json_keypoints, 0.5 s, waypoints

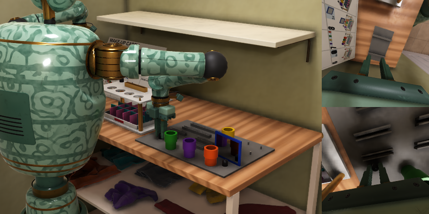R 343 -261 26, 0 0 -100, -31 -95 0, 19. L 589 288 227, -1 0 -100, -95 32 1, 27. Base. Camera -1055 -1008 685, 83 44 -33, 47 -88 -1
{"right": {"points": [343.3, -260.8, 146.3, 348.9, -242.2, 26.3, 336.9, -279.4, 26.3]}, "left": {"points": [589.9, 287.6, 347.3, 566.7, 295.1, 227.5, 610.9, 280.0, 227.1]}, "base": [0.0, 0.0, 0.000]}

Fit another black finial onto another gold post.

{"right": {"points": [346.0, -259.9, 182.7, 349.1, -249.2, 62.8, 342.8, -268.2, 62.6]}, "left": {"points": [589.8, 287.6, 347.5, 567.1, 295.4, 227.6, 611.1, 280.0, 227.3]}, "base": [0.3, 0.1, 0.000]}
